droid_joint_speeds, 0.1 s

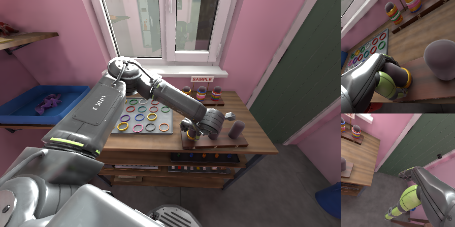R joints 116 69 -71 96 87 -98 26, 450 -385 354, 0 0 -100, 100 0 0, 96, tips 15 -12 123, 21 106 124, 4 106 125, -13 107 122, -28 104 102. L joints 103 15 -112 108 -110 94 -46, 457 66 54, -1 0 -100, -76 -65 1, 52, tips 16 -12 124, 21 -80 126, 4 -78 125, -12 -73 122, -27 -75 109. Torso joints 316. Base. Head 23 43. Camera 99 30 510, 67 29 -68, 39 -92 0

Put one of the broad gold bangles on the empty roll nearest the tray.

[0.00, 0.00, 0.00, 0.00, 0.00, 0.00, 0.00, 0.00, 0.000, 0.000, 0.000, 0.000, 0.000, 0.000, 0.000, 0.000, 0.000, 0.000, 0.000, 0.000, 0.000, 0.000, 0.000, -0.02, 0.00, -0.02, -0.01, -0.02, -0.01, 0.01, 0.61, 0.000, 0.000, 0.000, 0.000, 0.000, 0.000, 0.000, 0.000, 0.000, 0.000, 0.000, 0.000, 0.000, 0.000, 0.000, 0.000, 0.000, 0.000, 0.00, 0.00, 0.00]
